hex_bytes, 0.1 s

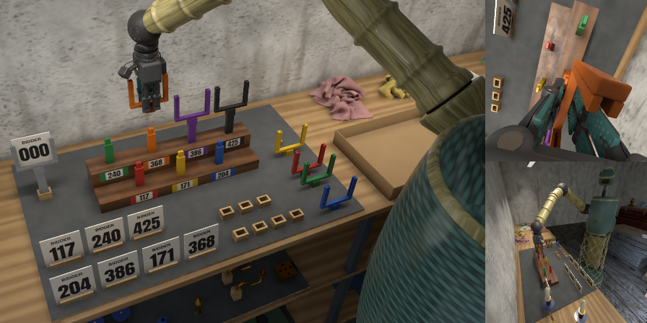R -198 836 1181, 1 100 1, -46 0 89, 17. Base. Camera 1121, 5 66 75, 100 -8 0

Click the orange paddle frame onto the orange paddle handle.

8018058B4800800800FFF800800800
